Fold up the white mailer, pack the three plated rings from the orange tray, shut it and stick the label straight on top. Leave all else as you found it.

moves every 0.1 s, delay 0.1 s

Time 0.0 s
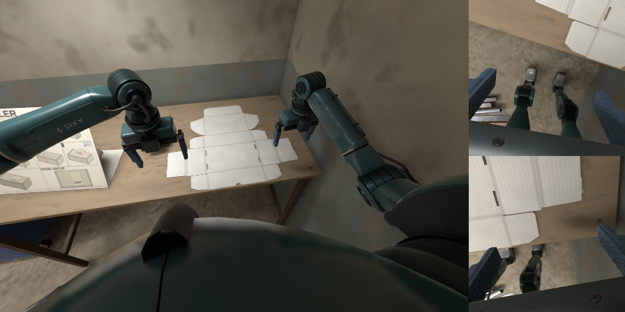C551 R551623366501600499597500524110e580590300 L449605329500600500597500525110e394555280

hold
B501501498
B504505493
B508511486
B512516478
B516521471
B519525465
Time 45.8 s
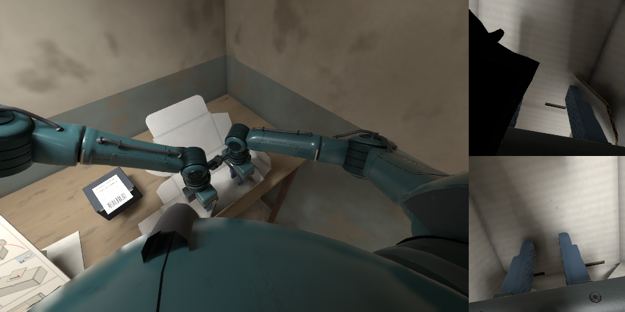C551 R502647341500600500438500578028e570579314 L476644314500600501563501422045e417547295

L496502503
L479495506500500500510
L463488501
L455486490500500501525
L455489477504500504500
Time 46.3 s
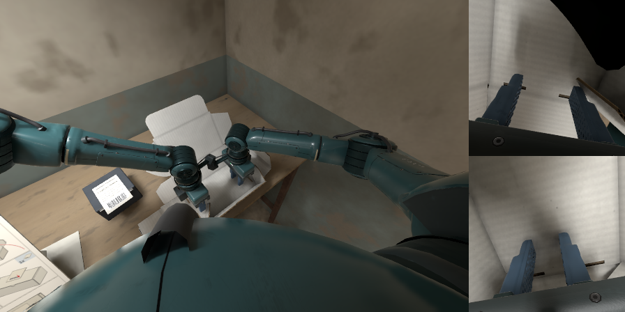C551 R502647341500600500438500578028e570579314 L464641313500600501563501422063e406543291

L458493469508500508522e465491480
L458499478511500510500e469503479
L457504496512500510521e473510479
L464508515511500509500e484516485
L476510527509500508516e494519492
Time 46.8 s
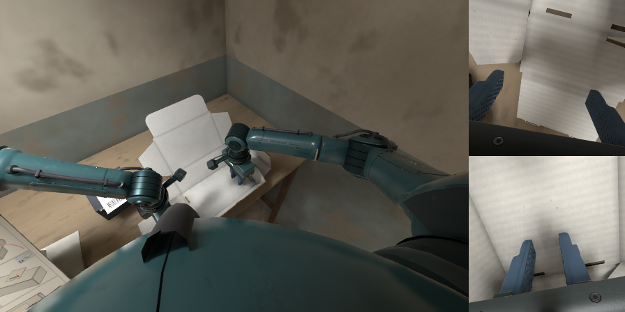C551 R502647341500600500438500578028e570579314 L443640307485597520561525425100e392544281

L496509527505499505500e507517503
L512506520
L521504504
L521502491500500500488
L525501485
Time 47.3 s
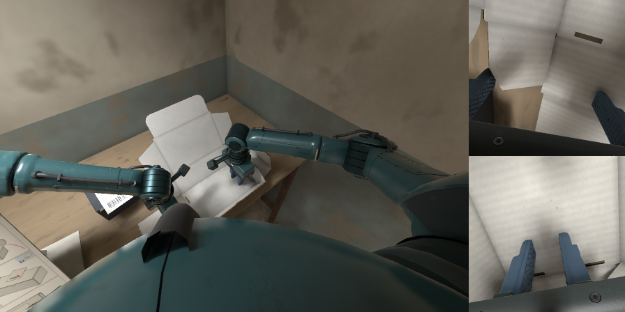C551 R502647341500600500438500578028e570579314 L446642314479594525561533428108e396550284

L527501484497502497476
L527500490495502497500
L528498496494502496480
L528496502494501496500
R501511499 L526496507494501495480e515499509
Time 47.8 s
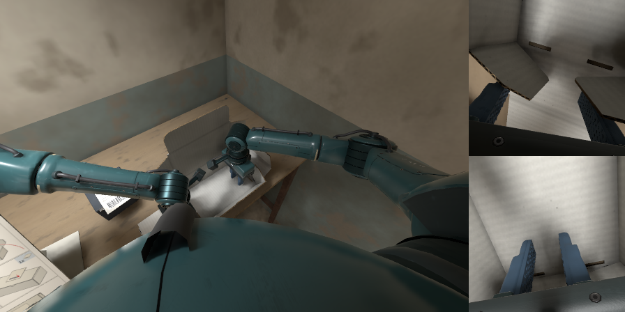C551 R502647341500600500438500578028e570579314 L460640309484597520561525425070e403552288

L524499513494501495500e515498509
L521502517494500495481
L515505520494500495500
L509508522495500495483
L503510522495500496500
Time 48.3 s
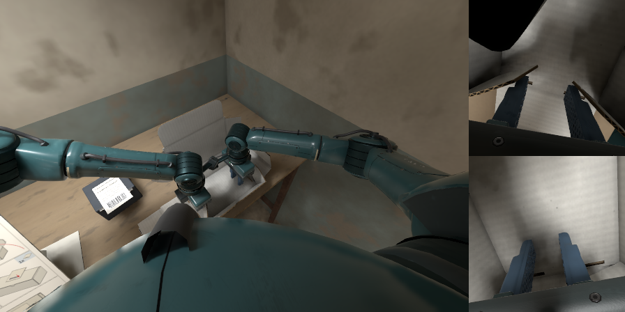C551 R502647341500600500438500578028e570579314 L469641317492599510563512423033e409553291

L501510521496500496491
L498509520497500497500
L497508516498500498500
L500504504497500498500
L505500492497500497500
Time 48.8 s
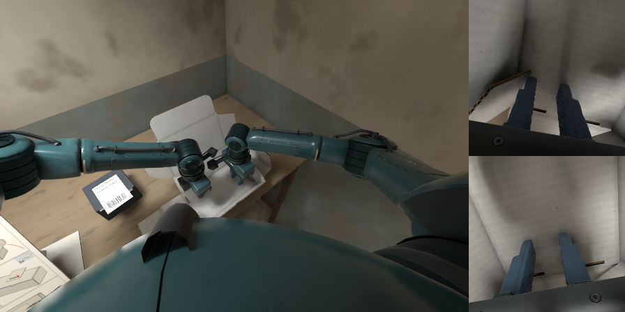C551 R502647341500600500438500578028e570579314 L469645325497600504563505422024e411557291

L505499491498500498500
hold
hold
hold
hold
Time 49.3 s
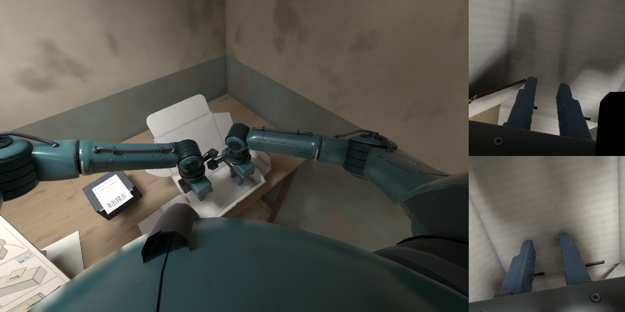C551 R502647341500600500437500578028e570579314 L470644322499600502563502422024e411557291

hold
L499502501
hold
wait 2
L507498490499500500500
L513491481498500499517e502493503
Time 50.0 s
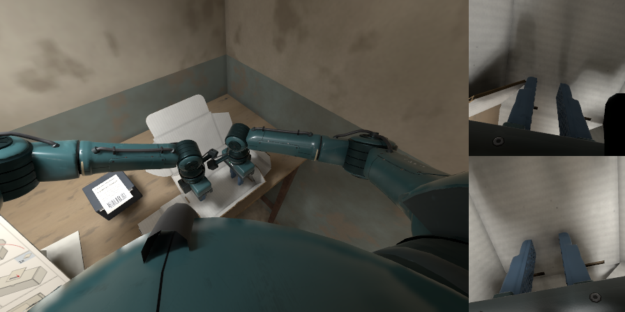C551 R502647341500600500437500578028e570579314 L471644321499600502563502422024e411557291

L512471482
L504453489499498499530
L492449491500490500500
L482456490499481500526
L475469488499473499500
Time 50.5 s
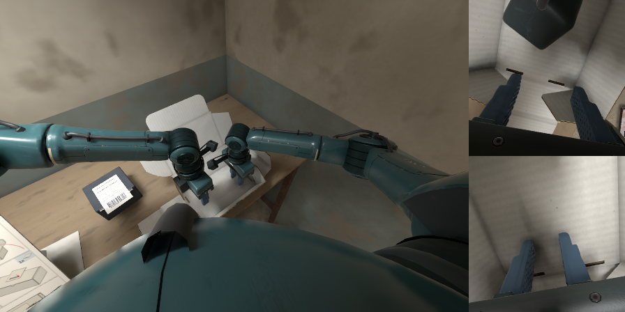C551 R502647341500600500437500578028e570579314 L470624313500600501573501432066e403545289

L473481487500469499518e472487483
L476491486500467499500
L479495488499466499508
L482500489499466499500
L484503490499466499507
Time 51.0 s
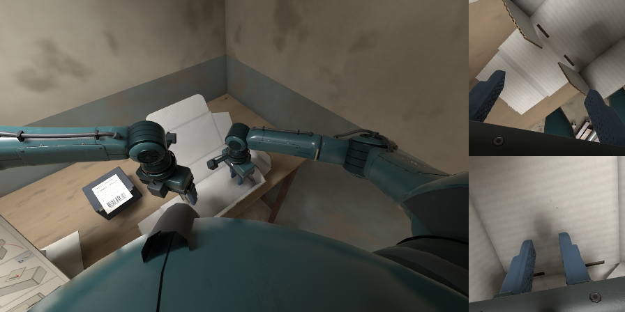C551 R502646341500600500437500578028e570579314 L458617306501600501599499484091e390542280

L486504490500467499500
L486504491500467498507
L486505490500467498500
L486508490500467498505e486505483
L483518488500470499500e485507481
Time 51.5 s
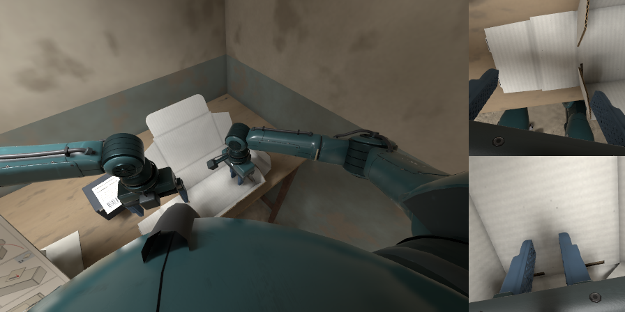C551 R502647341500600500437500578028e570579314 L451620300503600502591496542110e383546272

L480530485500475499500
L481545487500484500500
L486553491
L493550496
L497540499e506517501
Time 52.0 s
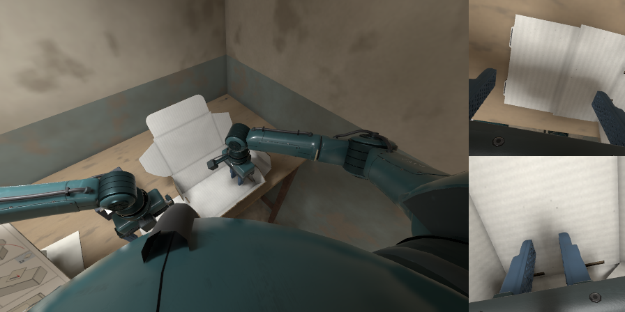C551 R502647341500600500437500578028e570579314 L444642294503600503577496563110e380557264

L499526501
L500515502
L500507501
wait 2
L503504503
L505502505
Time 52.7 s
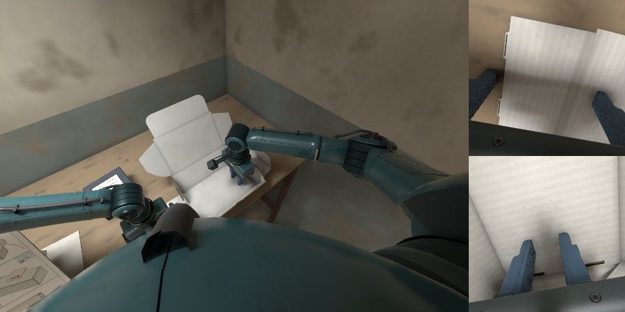C551 R502647341500600500437500578028e570579314 L443648295502600502578497563110e381560266

L508502508
L510501509
L507498508
L505494506
L506488507
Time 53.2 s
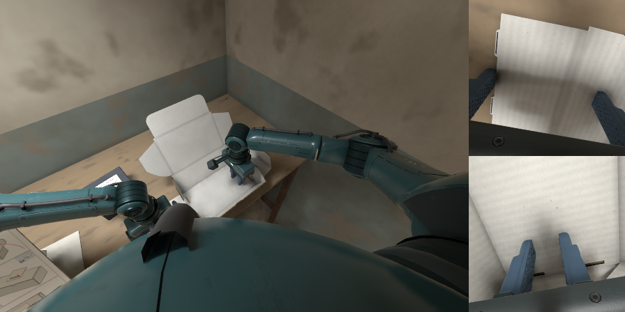C551 R502647341500600500437500578028e571579314 L446647296502600502578497563110e383560268

L507484507
L509482508
L511481509
L513481511
L516482513e506491511
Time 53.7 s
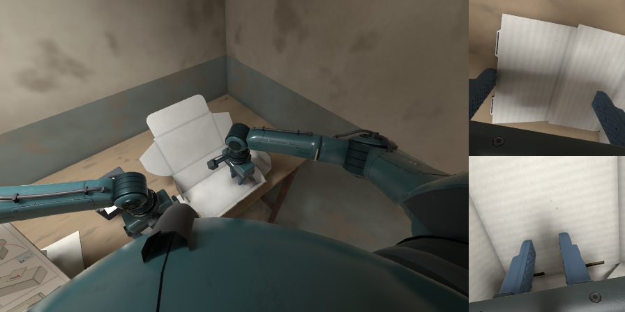C551 R502647342500600500437500578028e571579314 L447640297501600501578498563110e383556269

L518484515
L521487517501500498500
L522491518501500498500
L524494519501500498500
L524499519501500499500
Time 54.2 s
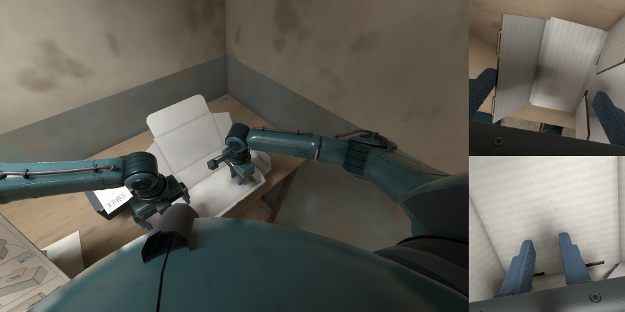C551 R502647342500600500437500578028e570579314 L454631303499600500578501563110e390553278

L524504519500500499500
L523509518500500499500
L522514517500500500500
L520519516499500500500
L517523513499499500500e522511510
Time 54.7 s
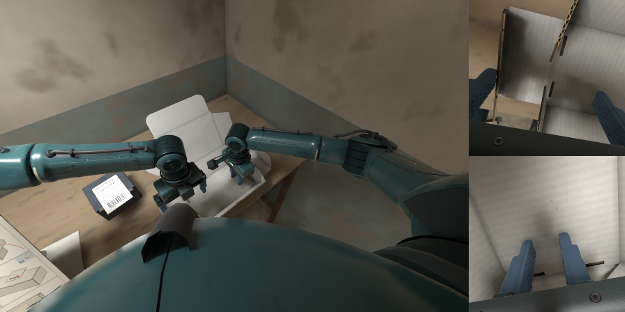C551 R502647341500600500437500578028e570579314 L465632313495600498578505562109e403556287

L511527509500499499500
L505527504503500497500
L493509496505500494500
L481494486506500493500
L474493481505500494500
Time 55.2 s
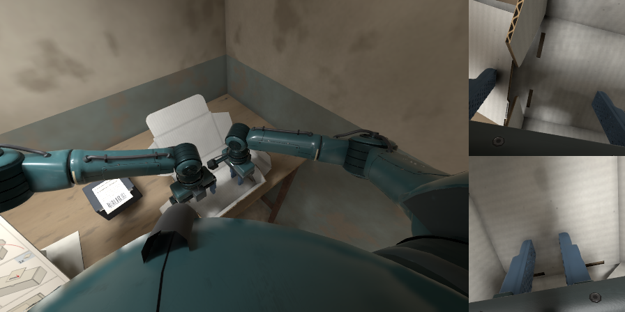C551 R502647341500600500437500578028e570579314 L467641313500600500578500563110e400560284

L475502481503500495500
L481514486502500497500e481502483
L488522492
L496520498
L500513502
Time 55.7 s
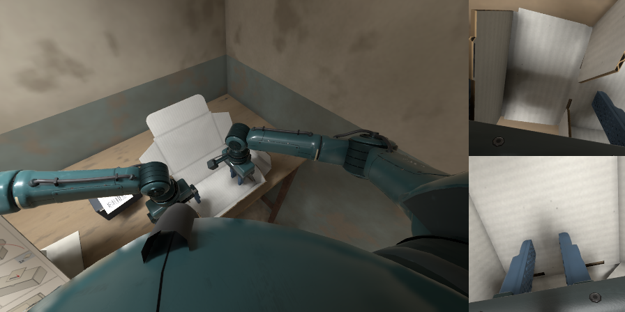C551 R502647341500600500437500578028e570579314 L458645306506600505577492563110e391561276

L505506506
L508501507
L508495508
L505490505
L506482506502500497500
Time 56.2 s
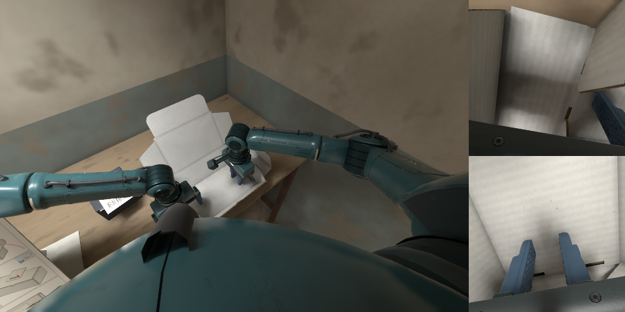C551 R502647341500600500437500578028e571579314 L459646307504600504577494563110e394561278

L508477507503500495500
L510474508505501493500
L513473510507501492500e492488497
L515473513508500491500
L518474515508500489500
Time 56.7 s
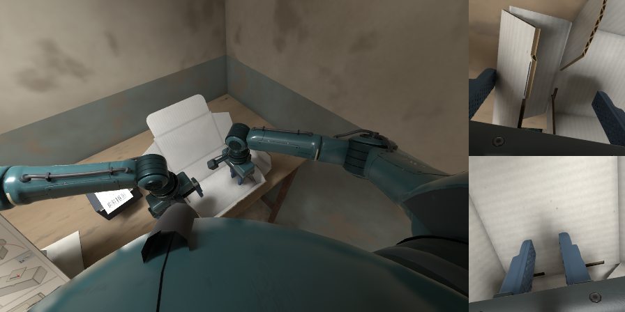C551 R502647341500600500437500578028e571579314 L462634310512599511577484562110e390556277

L520478516508500488500
L521482517509500489500
L522487518509500489500
L521492517508500489500
L513498511505500492500
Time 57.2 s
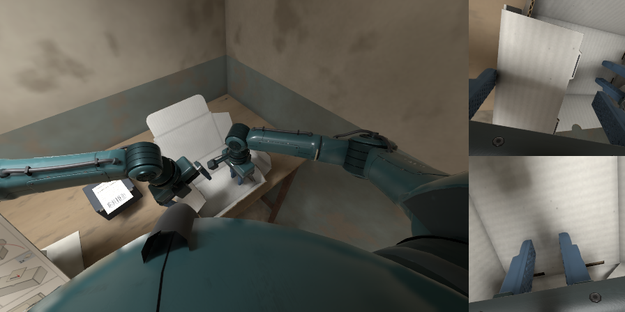C551 R502647341500600500437500578028e570579314 L471623317528593524573463558110e389556276

L506502505
hold
hold
L483506493503498503500
L465510485505496508500e481498480
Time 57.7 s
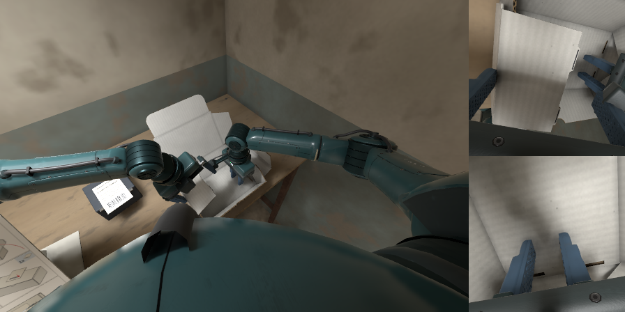C551 R502647341500600500437500578028e570579314 L473622319532591527571459557109e387556274

L456517483507494512500e480501477
R500508498499500500508 L462523486508494513500e489508482
R501489498 L478530495510494513500e502518494
R501467499499500500531 L494532504511494511500
R501452504 L502522505508496507500
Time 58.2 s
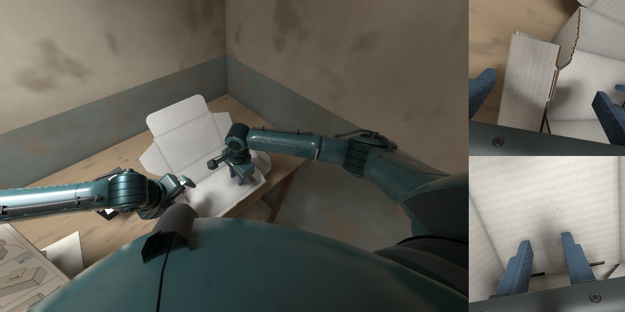C551 R503644340500600499437501578041e572577314 L457633312509590542573466559110e385562268

R501453505500500501540 L501508502
R504461508
R508469512499500502539
R514481517497500503500
R517493518496500504529
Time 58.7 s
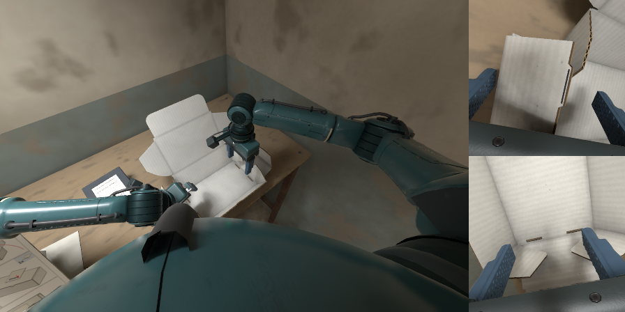C551 R505623344498600499437500578086e576570317 L457636313504589546573466559110e386564269

R516500517497500504500
R512501512498500503500
R506501507
hold
hold
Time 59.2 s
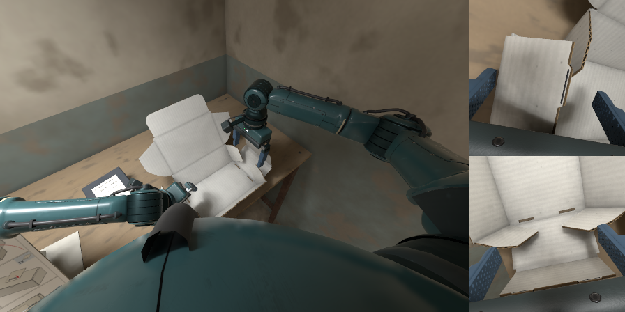C551 R511622351493600494437500578110e579569316 L457636313504589546573466559110e386564269

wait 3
R500500499 L501500499
hold
R501500499
L500500500
hold
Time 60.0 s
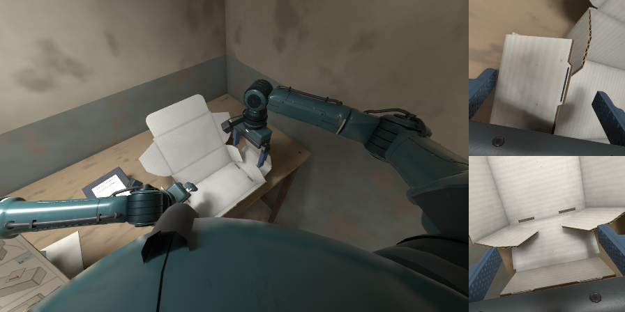C551 R511622350493600495437500578110e580569316 L458636313504589546573466559110e386564269

R500501500500500499500
R498508501503501496500
R497514502505501494500
R497514502504500495500
R499510501502500498484
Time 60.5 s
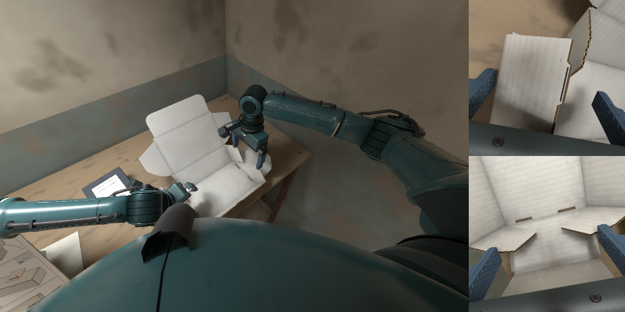C551 R510626351499600499438500578110e577570317 L458636313505589546573466559110e386564269

R500507499
R500508497499500499473 L501500501
R499508496 L505496506502499501500
R499508496499500499476 L511492512504498503500
R499509495 L513488514505497504500
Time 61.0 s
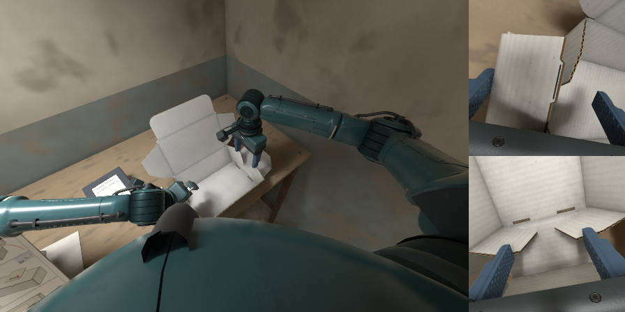C551 R510627351500600501438499579069e577570317 L460635315502587548573466559110e389565271

R499510495499499500479 L514485514506498504500
R499510495 L511485512507498503500
R500510496499500500483 L510486511508498501500e511500510
R500511497 L509488509509497499500e507501506
R501511498499500500487 L508489509509498497500
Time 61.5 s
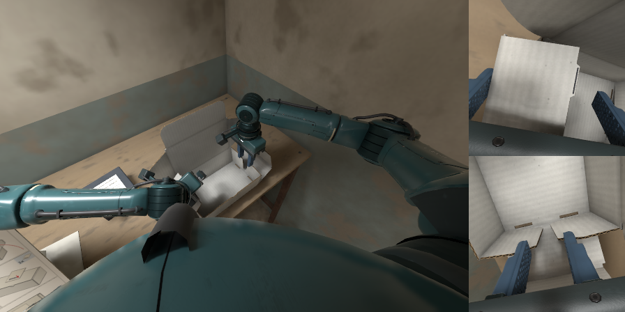C551 R509629350500600501438499579035e576571316 L465627321497580559571460558110e395566277

R501512498 L507493507507499495500
R501511498499500500495 L506495506506500494500
R501512498 L504496504505500493500
L502496503505500493500
L501498502
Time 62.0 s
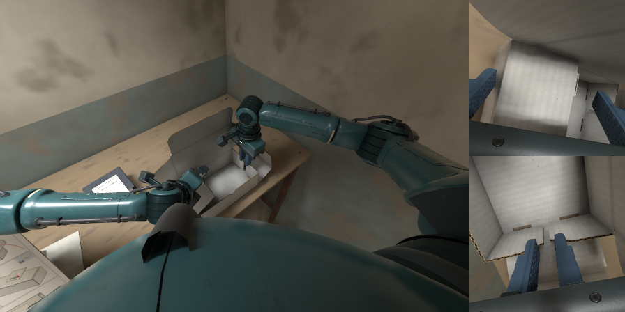C551 R509631350499600501438499578019e576572316 L468624323504573568566447554110e393568274

hold
L501500502501500500500
hold
hold
R501511498 L498501500502500497486
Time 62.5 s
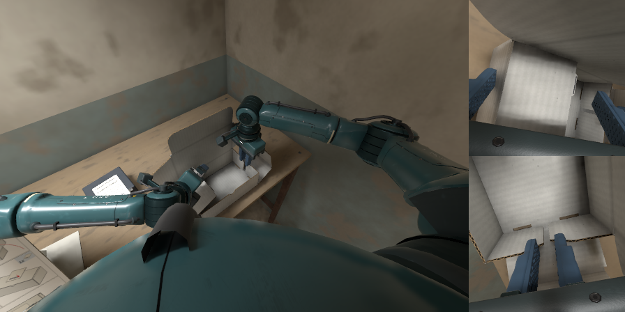C551 R509631350499600501438499579019e576572316 L468624323505572569565446553110e393568274

R501512498 L496501498503501495472
L495503497
R501513497 L495504497501500499468
L495505497
L495506497500500500473e497499497
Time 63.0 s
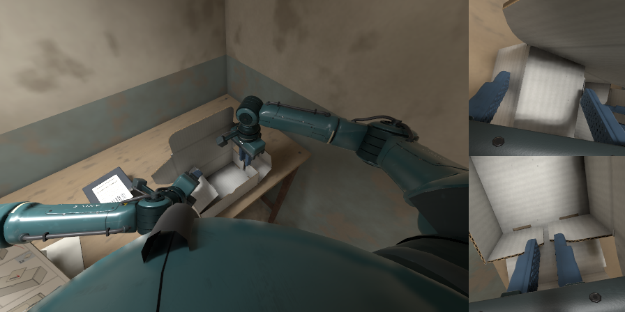C551 R509631350499600501438498579018e576572316 L465625321508570571563441551072e389569269

L496507498498500502500
L496508498496500505486
L499510500492500509500
L500513502489500513493
L500513502488500515500
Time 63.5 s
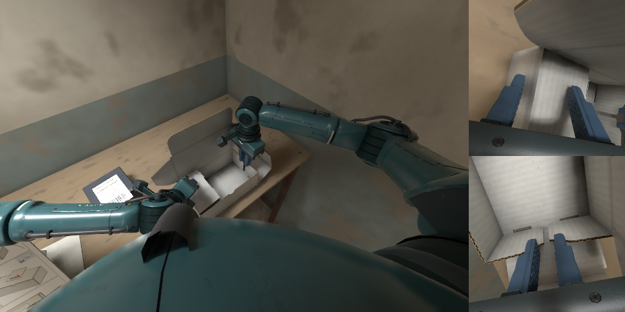C551 R509631350499600501438498579018e576572316 L464630320499577564569455556043e393568274

L501514502488500514488e523497522
L499513500488499514500e522496520
L499513500489500513485
L499513499489500512500
L500512500490500510490
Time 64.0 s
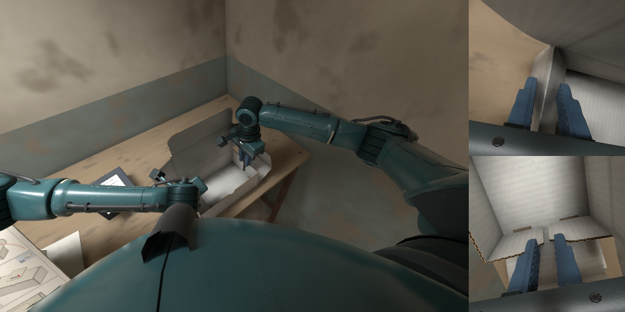C551 R509631350499600501438498578018e576572316 L462635319477585548577486562022e403567283

L499512500491500508490
L498514499493500506491
L498514499496500503500
L499515500
L499514500
